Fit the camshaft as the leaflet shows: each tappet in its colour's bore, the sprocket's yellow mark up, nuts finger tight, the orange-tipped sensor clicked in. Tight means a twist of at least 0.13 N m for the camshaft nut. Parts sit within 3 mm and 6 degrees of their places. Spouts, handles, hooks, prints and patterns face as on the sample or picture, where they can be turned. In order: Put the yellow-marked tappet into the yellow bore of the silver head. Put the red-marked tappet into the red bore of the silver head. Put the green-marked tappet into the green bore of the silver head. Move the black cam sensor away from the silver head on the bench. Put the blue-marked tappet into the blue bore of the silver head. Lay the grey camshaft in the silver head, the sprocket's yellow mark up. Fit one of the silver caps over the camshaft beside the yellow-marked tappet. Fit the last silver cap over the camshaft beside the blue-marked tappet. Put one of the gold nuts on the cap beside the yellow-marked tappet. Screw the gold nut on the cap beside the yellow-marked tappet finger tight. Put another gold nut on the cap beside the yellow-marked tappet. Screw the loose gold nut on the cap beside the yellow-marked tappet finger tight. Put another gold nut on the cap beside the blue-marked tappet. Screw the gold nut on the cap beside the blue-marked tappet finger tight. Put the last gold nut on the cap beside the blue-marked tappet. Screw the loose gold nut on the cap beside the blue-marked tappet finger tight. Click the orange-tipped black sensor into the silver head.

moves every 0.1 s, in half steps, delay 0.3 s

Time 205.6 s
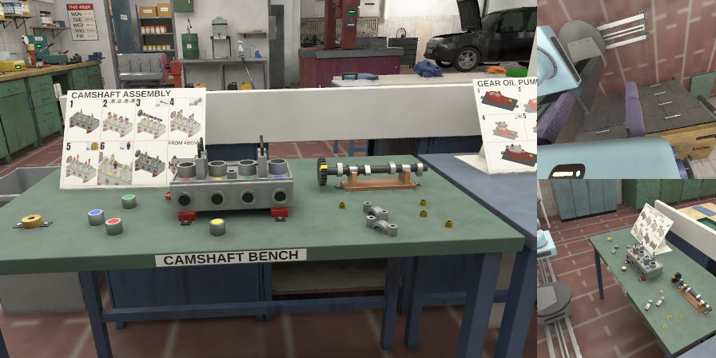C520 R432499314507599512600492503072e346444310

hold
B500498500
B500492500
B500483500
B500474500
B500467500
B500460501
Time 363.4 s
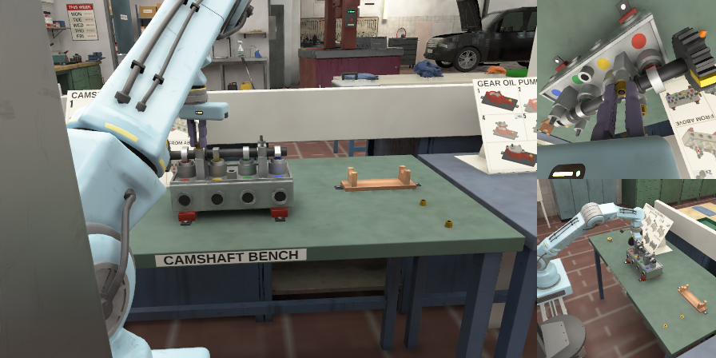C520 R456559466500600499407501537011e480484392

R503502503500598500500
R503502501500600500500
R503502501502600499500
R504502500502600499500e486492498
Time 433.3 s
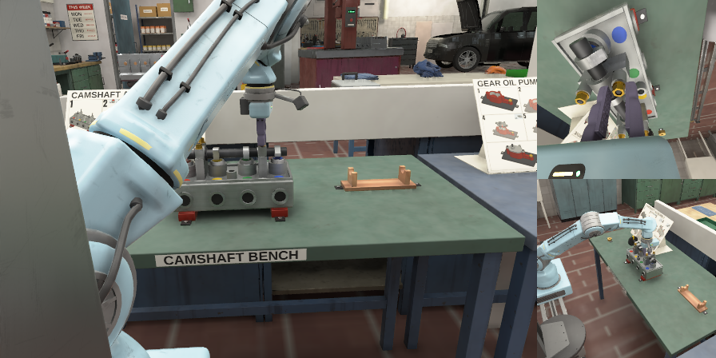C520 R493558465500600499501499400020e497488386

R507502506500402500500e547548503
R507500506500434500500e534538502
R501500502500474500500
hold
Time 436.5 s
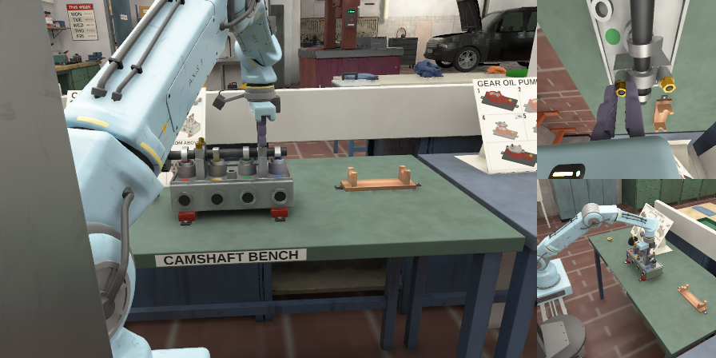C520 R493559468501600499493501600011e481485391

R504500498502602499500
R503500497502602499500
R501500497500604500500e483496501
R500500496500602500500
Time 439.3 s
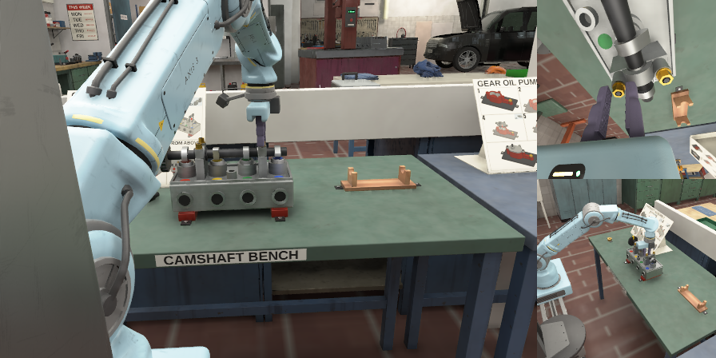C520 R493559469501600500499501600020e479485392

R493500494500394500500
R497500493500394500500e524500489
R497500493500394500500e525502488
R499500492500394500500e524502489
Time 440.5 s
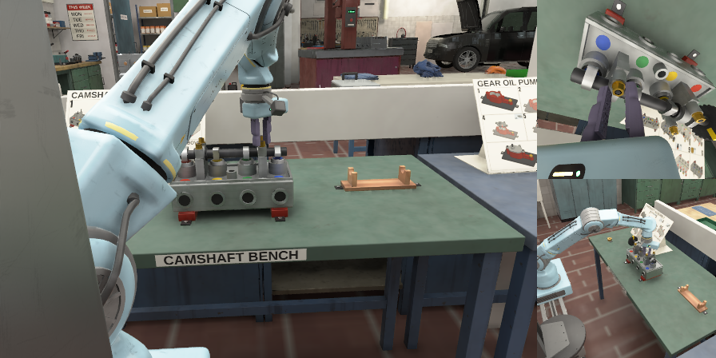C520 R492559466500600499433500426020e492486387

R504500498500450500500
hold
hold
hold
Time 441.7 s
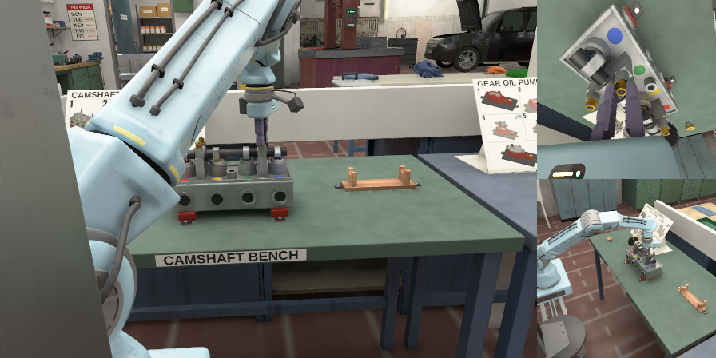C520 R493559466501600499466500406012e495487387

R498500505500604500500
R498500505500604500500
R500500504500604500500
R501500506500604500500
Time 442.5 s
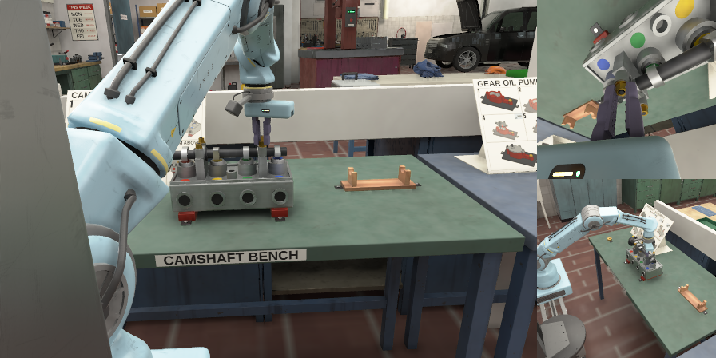C520 R492559468500600499409500542011e486485389

R503500503500604500500e483498506
R505500502500604500500
R504500500500604500500
R504500500500606500500
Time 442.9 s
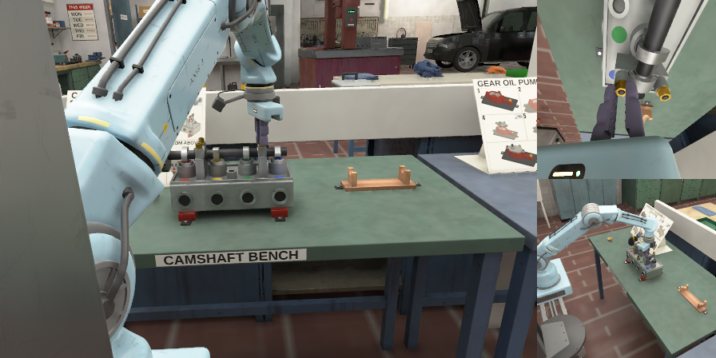C520 R493559468500600499466501594011e481484391

R504500498500604500500
R504502498500602500500e484498503
R503502497500604500500
R501502497500604500500
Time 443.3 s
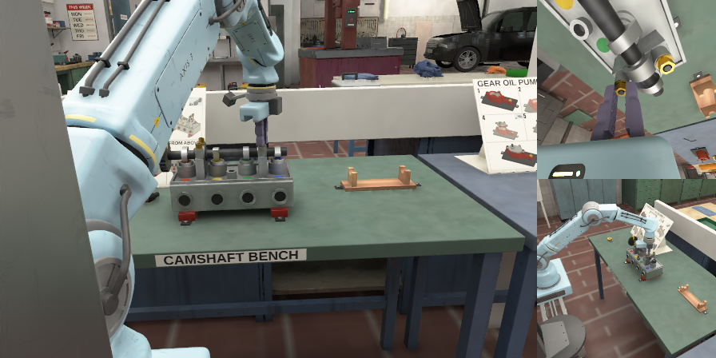C520 R494559468501600499544500590011e477484392

R501502497500590500500
R499502498500574500500
R499502498500556500500
R497502499500544500500
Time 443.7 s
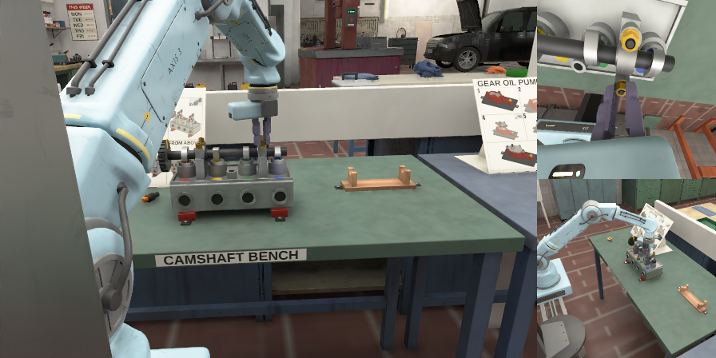C520 R495559467500600499594500534011e473483393

R497502499500534500500
R498502501500526500500
R498502501500516500500
R498502501500508500500
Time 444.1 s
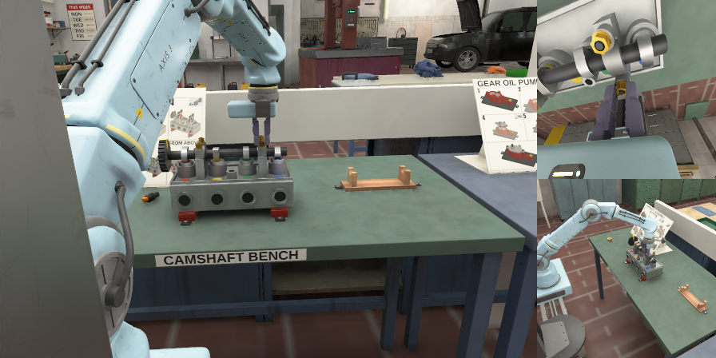C520 R495559467501600499600499495011e469483394

Re507498497
hold
hold
R502502499501500502510
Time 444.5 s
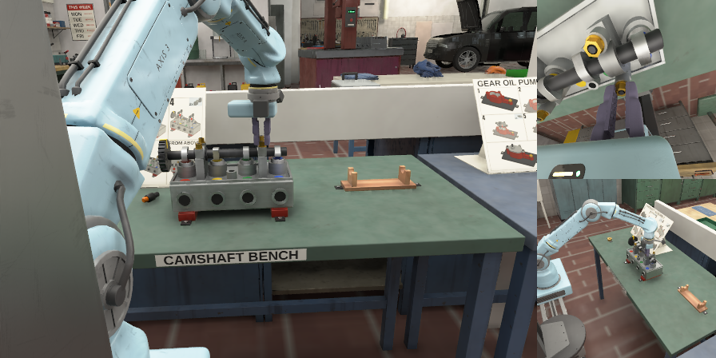C520 R495559467501600499599499485012e468483394

R504502500501500502508
hold
hold
hold
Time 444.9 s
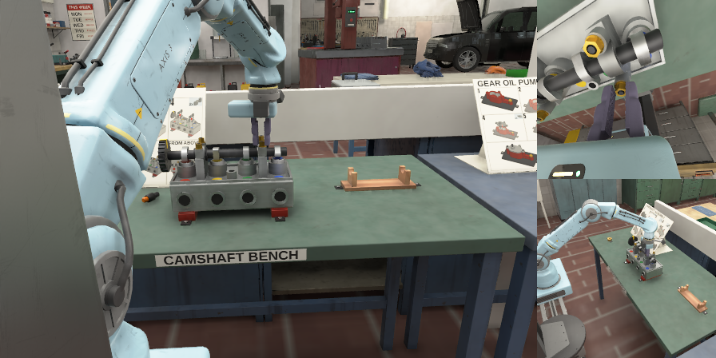C520 R495559467500600499599500485019e469483393

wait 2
R497476499499500498509
R493456499501492497500
R483462501505466498500
R475484503506438495500
R469494505507420490500
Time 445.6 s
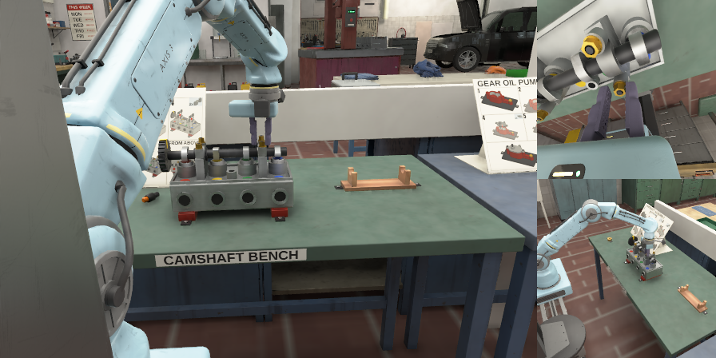C520 R496557467501600499599499485021e469482393

R462494504508414488500
R460496505507414486500
R460496505504414485500
R460496505503414483500e501484482
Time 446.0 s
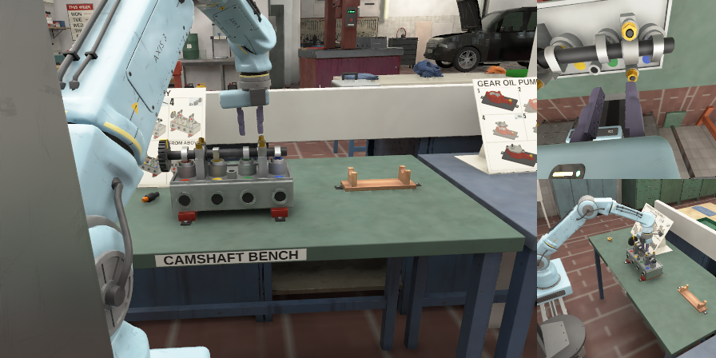C520 R490552467504600504597495525029e467477389

R462496504503416483500
R462496504502414481500
R460496505501414478500
R460498505500418476500
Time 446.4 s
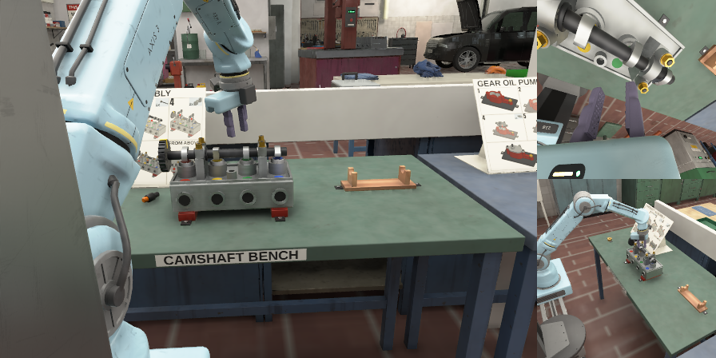C520 R482551468510599513560484579029e466473385

R460496505499418474500
R460496505498418472500
R460496505496416471500
R460496505495418469500
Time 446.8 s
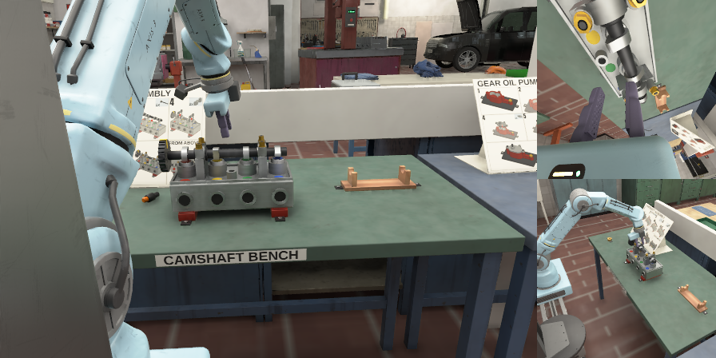C520 R473550469514597521497479598029e464470383

R462494504496420467500e493494494
R461496502493420466500
R462496504492422464500
R460496505492422462500
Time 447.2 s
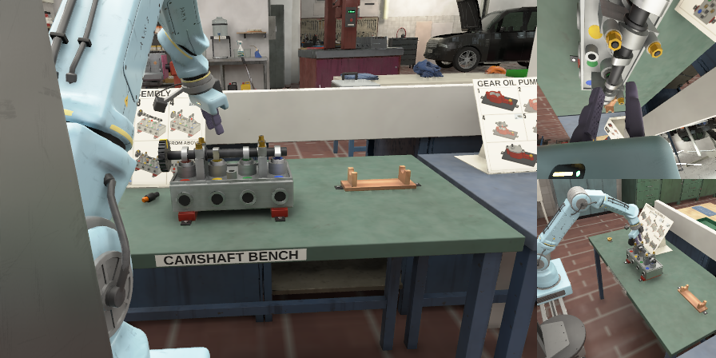C520 R465549471519594529436489576029e462468381

R460496505491424460500
R462496504490424458500
R460496503489424457500
R456494505487426457500
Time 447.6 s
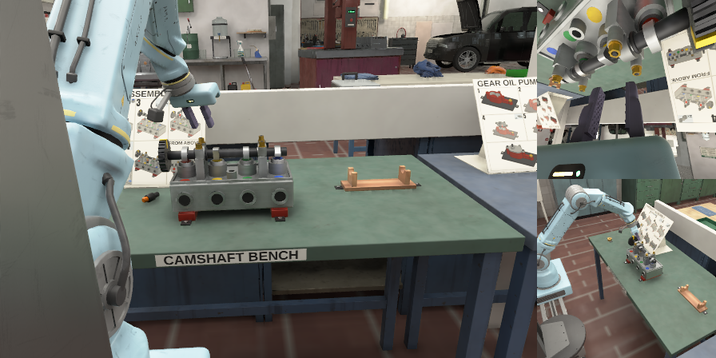C520 R457548471523590536406511533029e459467380

R450496505486428456500
R450496505485430452500
R453496504484428450500e478504505
R462498504484430450500
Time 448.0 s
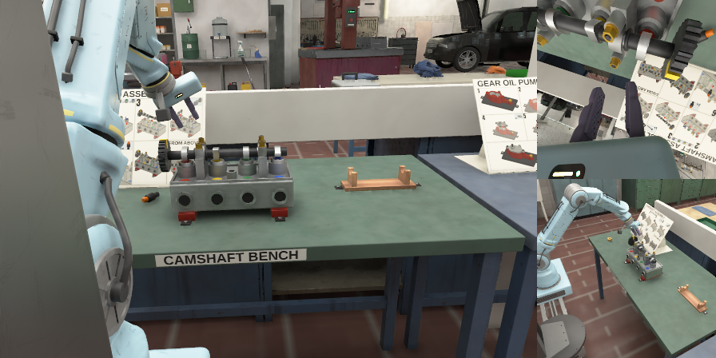C520 R447547473528585544416544468029e454467380

R471500504483432448500
R469502503483432448500
R470506502482434447500
R469512503481436443500
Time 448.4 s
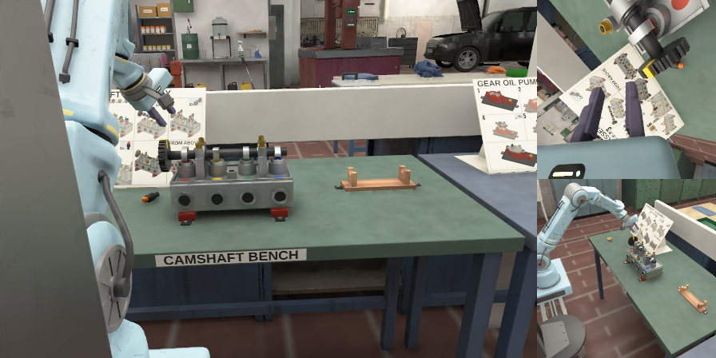C520 R437547474533580551466560428029e449468381

R465524505479438444500
R469548503482448451500
R475572503486460460500
R477592504488468468500e469546538
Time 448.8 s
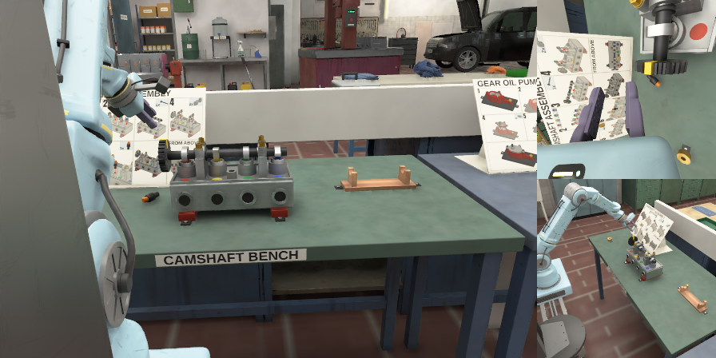C520 R430548474537573558529550418029e443469382

R477604504489472472500e469554543
R481606502489472472500e463560543
R481600502489474472500e460562538
R486580502492480477500
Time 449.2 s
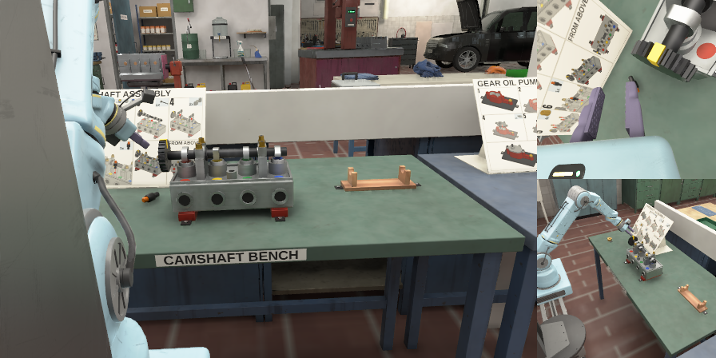C520 R425560475539568561565527429029e436476388

R489556500495486485500
R493528499497492493500
hold
R502500499500500500500
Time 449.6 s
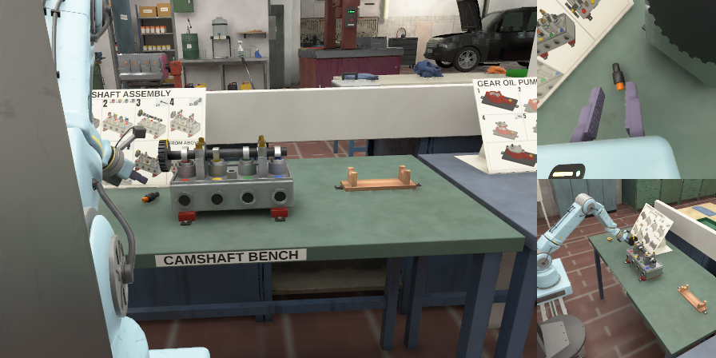C520 R420584476541565564582504443029e428489396

hold
R501502502
R499516512500498500500
R497532521500496500500
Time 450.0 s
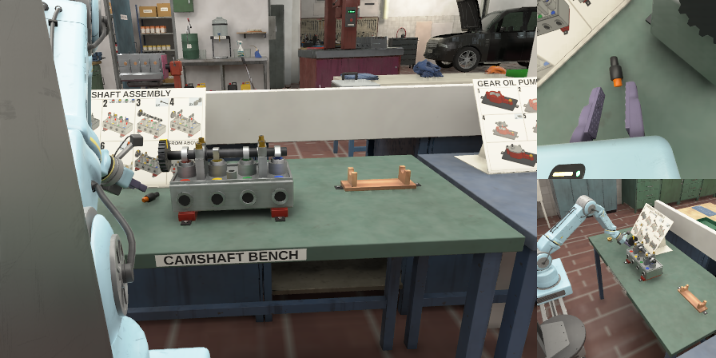C520 R420587475541564565584500446029e426492397

R498536519500496500500
R499530512
R499526507
R500524504
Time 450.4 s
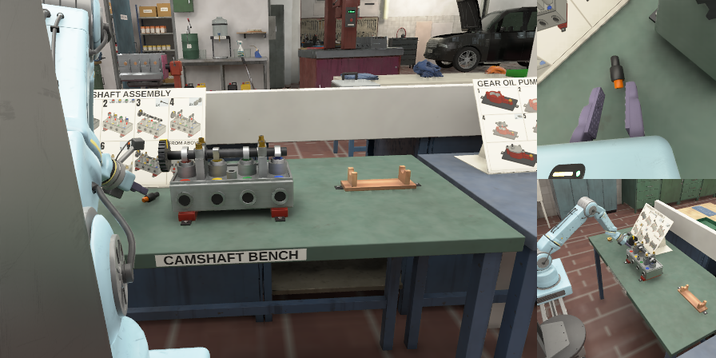C520 R419590477540564565585500447029e425495399

R499512503
R500504500500498500500
R500500500
hold
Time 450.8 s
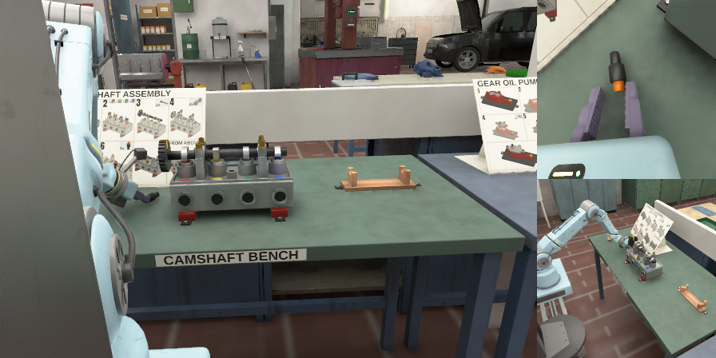C520 R419597480540564566586500448029e424500402

R500500500500500500471
R499500503
R499500507
R498500505
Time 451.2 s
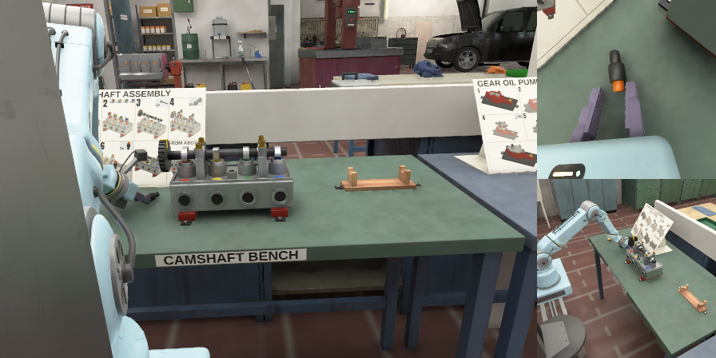C520 R419597480539564566586500449029e424500402

hold
hold
hold
R500498500
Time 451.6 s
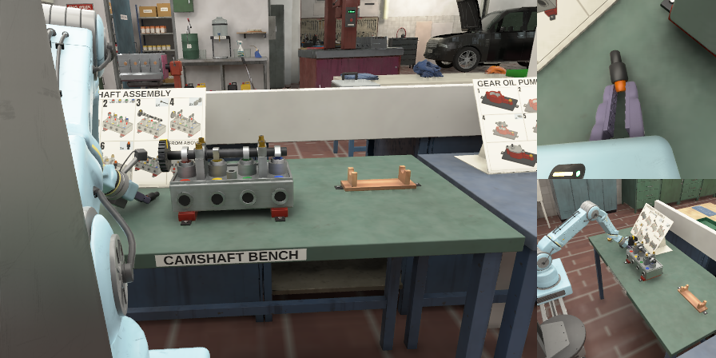C520 R419597481539564566586500449012e424501402

R500492500
R502472499
R504448498501502502500
R512422497505512511500e527446477
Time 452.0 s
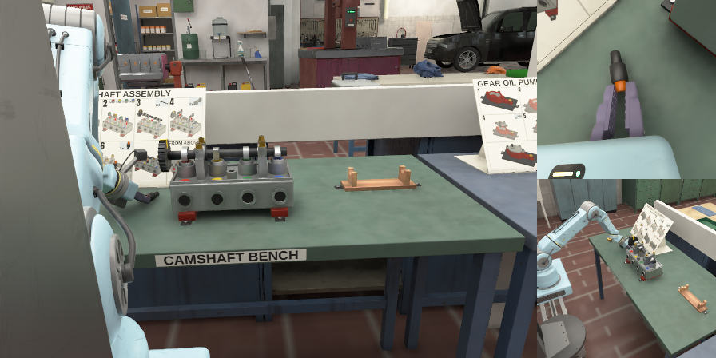C520 R419597481539564566586500449012e424501402

R519406494510520522500e540434471
R523398492512524525500e541430464
R523398492512524525500e537434461
R524400494512524525500e536440459
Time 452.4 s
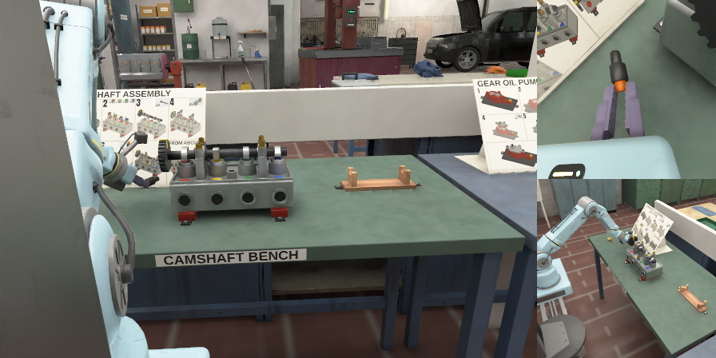C520 R420584480539565565583506444012e427493399

R525400493513522523500e536444457
R529408491515528528500
R533424490517534536500
R537448490521544546500
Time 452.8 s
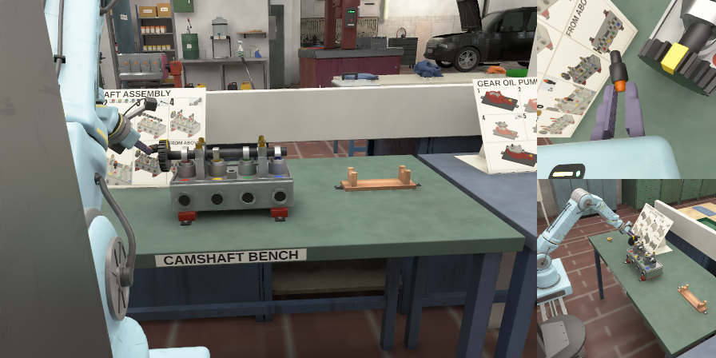C520 R426562479538566565568527432012e436479390

R544468486524554553500
R552480485526558556500
R562482483528560557500
R563488480528560557500
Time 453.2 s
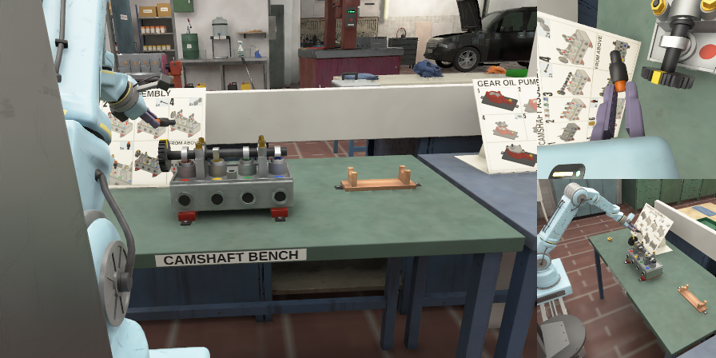C520 R433547476537568563534554423012e443469382

R558492482526560558500
R554496484526562556500
R552500485526562556500
R552502485526564556500e532492483
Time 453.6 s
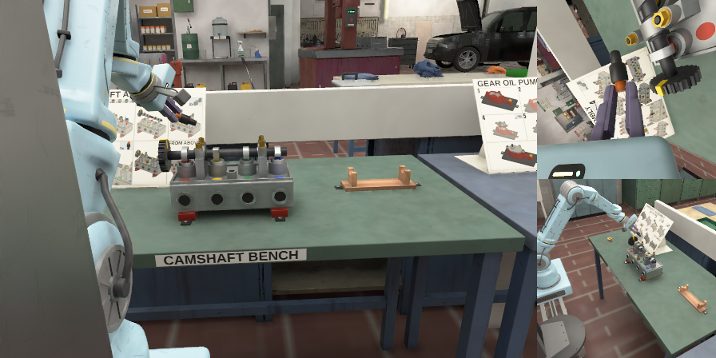C520 R446544472535571562472571435012e451464376

R554502484524564557500e533492485
R556504483523564555500e528492485
R556506483524564553500
R556514483525564555500
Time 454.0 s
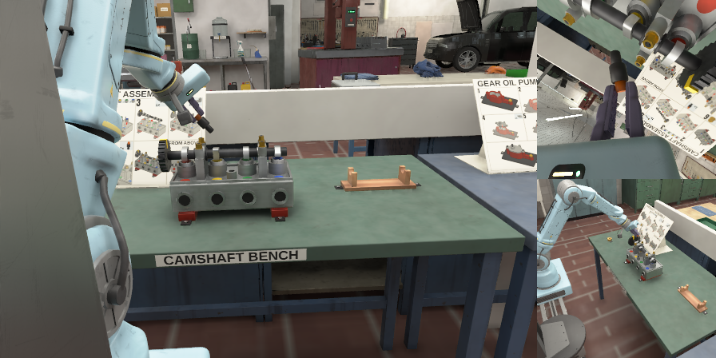C520 R458544469533573559421556475012e457461372

R550522484521562552500
R538544487516548541500
R524562494512532525500
R512560497506516513500
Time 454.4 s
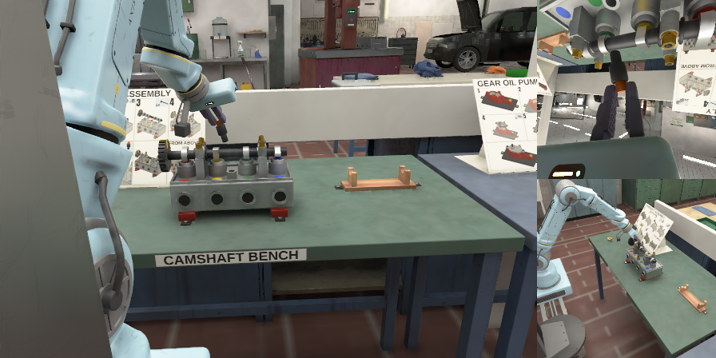C520 R470546465531576558405519526012e463460369

R504544500
R500522500
hold
hold
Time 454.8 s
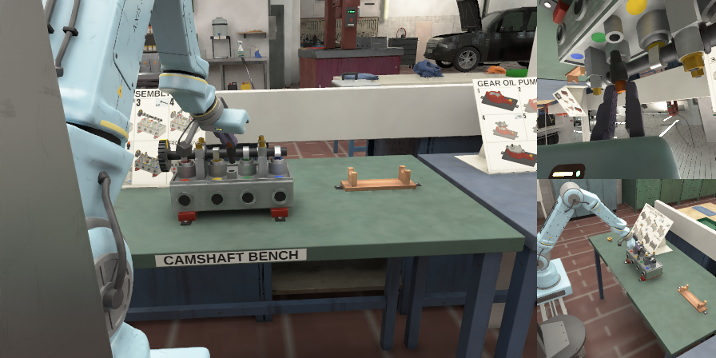C520 R475557463530577557411501546012e463462373

hold
R500500500
R500504500502500504500
R499508498503500507500
R499512498
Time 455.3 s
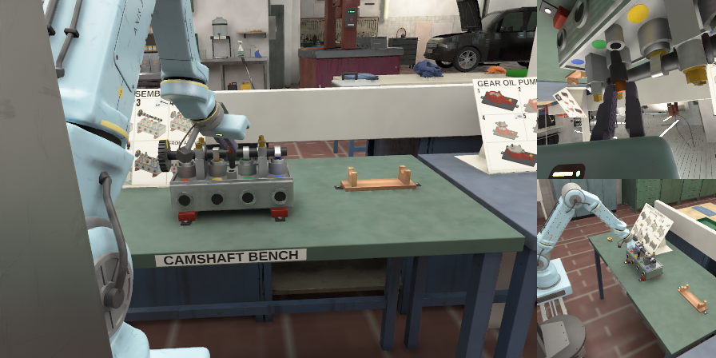C520 R475559463530577557411501546012e463464375

R500512500
R498512501
R500512500
R500510500
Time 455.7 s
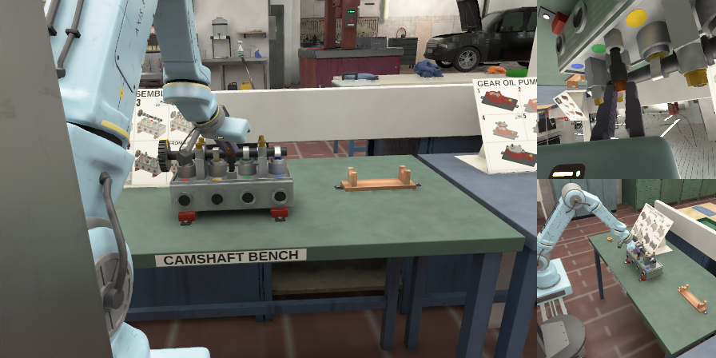C520 R475560463527577558411497546012e464464375

R500510500
R499512498
R500512500
R500510500
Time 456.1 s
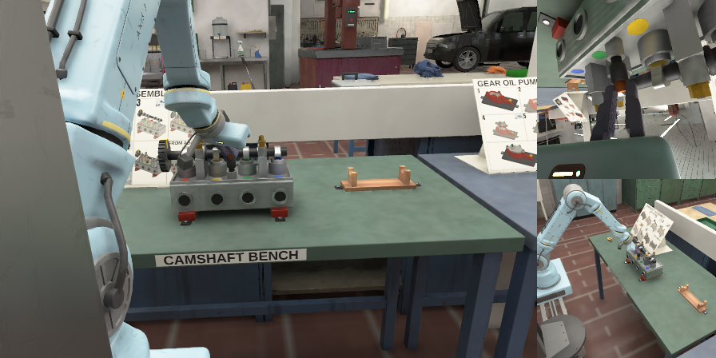C520 R474563463527577558411497546012e464465377

R500508500
hold
hold
R500514500
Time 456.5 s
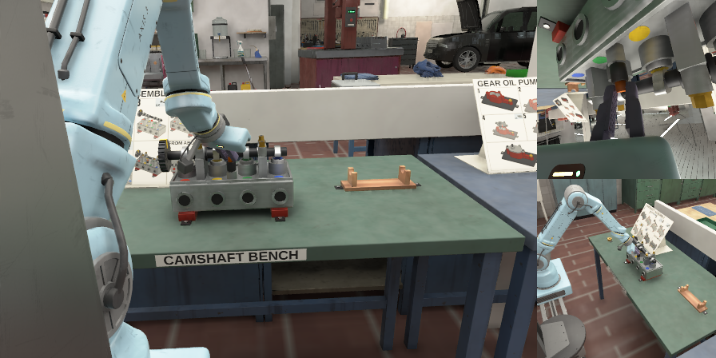C520 R474565463527577558411497546012e464466378

R500520500500500500500
R501530502
R501536502
R500538500
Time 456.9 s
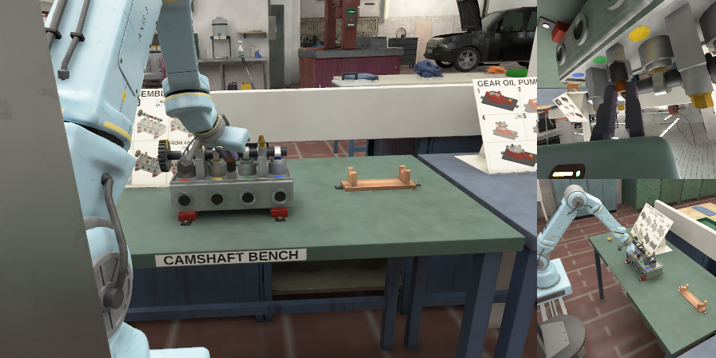C520 R474565463528576559411497546012e464466378

hold
hold
hold
R501544502
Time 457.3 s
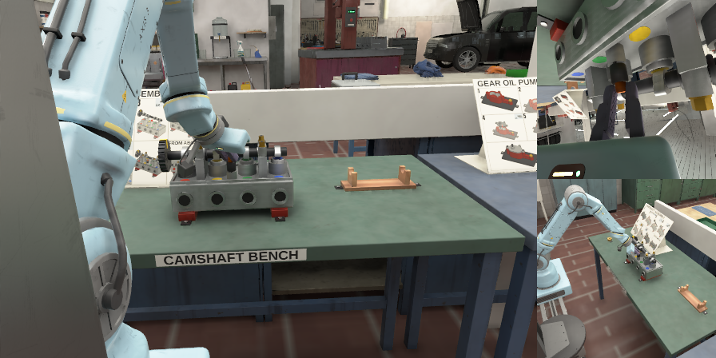C520 R474565463529574560411498546012e464466378

R501552502
R501554502
hold
hold
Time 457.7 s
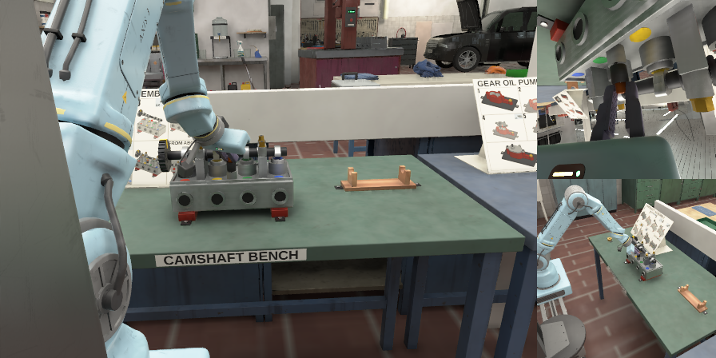C520 R475566463529574561411498546012e464467379

R500550500486500508500
R500548500482500513500
hold
hold
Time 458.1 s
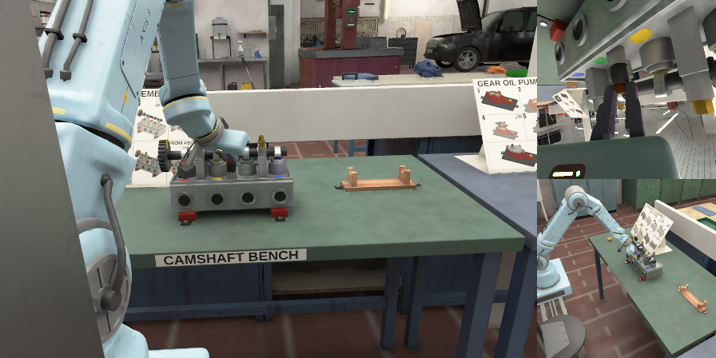C520 R475566463530573561411498546012e465467379

hold
R496550502493500508510
R493552503493500508509
hold
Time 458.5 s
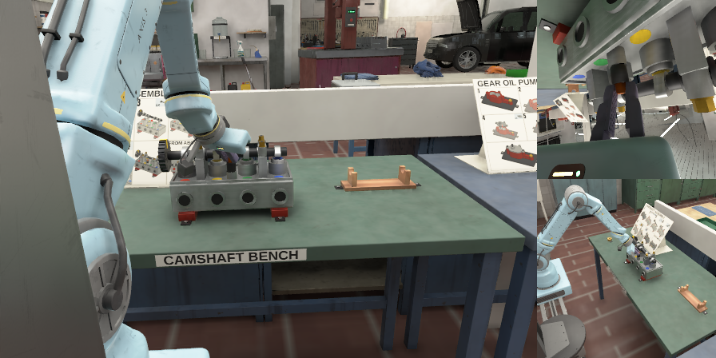C520 R475566463528577558411497546012e464467379

hold
hold
hold
hold
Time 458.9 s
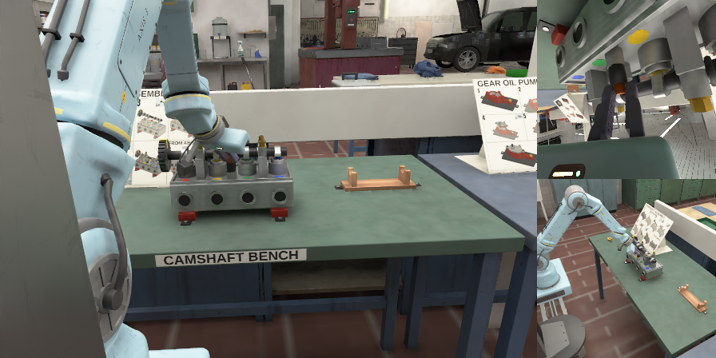C520 R473566464527576559411496546018e463467379

hold
R505530496
R505508496491500509500
R505480496
